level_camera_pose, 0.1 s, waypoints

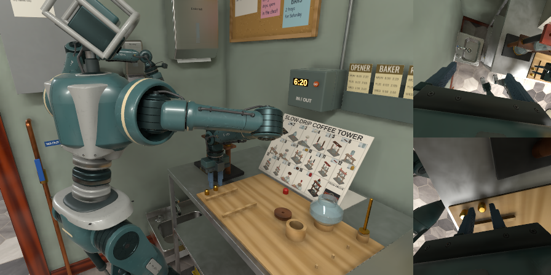R 25 526 907, 0 100 0, 88 0 48, 32. L -237 219 1282, 29 95 8, 50 -8 -86, 110. Base. Camera 566, -1 33 94, 100 2 0
R506631477500600500588500548032 L441555571529595508550492414110 B500500500

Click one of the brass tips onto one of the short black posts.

R506635477500600501587500549032 L441555571530595507551491414110
